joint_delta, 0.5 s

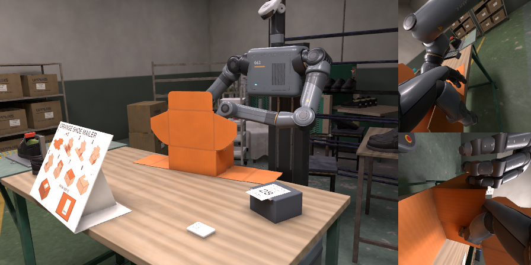R joints 0 46 -9 104 91 -53 -120, 555 -256 848, 74 18 -65, -24 97 0, 0, tips 17 38 123, 24 52 124, 6 52 125, -13 51 121. L joints 30 8 -70 100 17 -55 20, 389 -229 858, 5 -14 -99, -41 90 -15, 76, tips 17 0 123, 28 -92 125, 6 -93 124, -17 -93 121. Torso joints 695. Base. Camera 1584 755 1239, -75 -63 -21, -64 77 -4

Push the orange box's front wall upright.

R485477516491519519435500t504514495i500495498m500493496r500495497 L501499501498501500500499t500500500i500500500m500500500r500499501 B500500500
